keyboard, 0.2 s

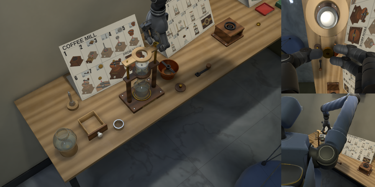R 67 961 976, 0 100 0, -54 0 84, 19, tips 0 -24 159, 15 21 160, -15 15 158. Base. Camera 2059, 0 81 59, 100 0 0

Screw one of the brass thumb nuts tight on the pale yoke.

> f1 s1 e2 x3 thumb 0 -1 0 index 0 -2 -1
